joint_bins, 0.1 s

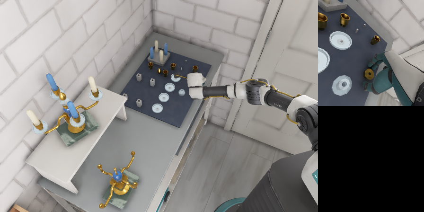R joints -6 56 53 26 -72 107, 173 -773 23, 1 0 -100, -58 -81 0, 44, tips 15 19 124, 24 78 125, 6 77 125, -10 40 66, -21 39 59. Torso joints 458. Base. Camera 626 144 1272, -15 -56 -82, -96 27 -1

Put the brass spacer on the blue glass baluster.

128 128 128 128 128 128 124 128 128 128 128 128 128 128 128 128 128 128 128 128 128 128 128 128 128 128
